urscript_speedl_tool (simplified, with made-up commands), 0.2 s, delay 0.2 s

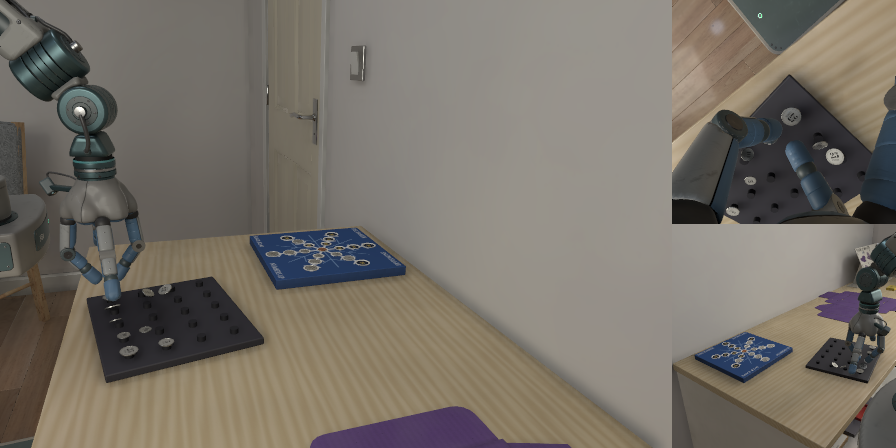R -365 333 776, 0 100 0, 88 0 47, 13, tips 0 -16 157, 124 0 138, 0 16 157, -124 0 138. Base. Camera 403, 1 29 96, 100 -3 0

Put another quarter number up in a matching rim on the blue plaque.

speedl(in_tool([0.003, 0.002, 0.055, 0.00, 0.00, 0.00]), a=5)
rq_move(234)
set_thumb([0.000, 0.000, 0.000])
set_index([0.000, 0.000, 0.000])
set_middle([0.000, 0.000, 0.000])
set_ring([0.000, 0.000, 0.000])
set_base([0.000, 0.000, 0.00])
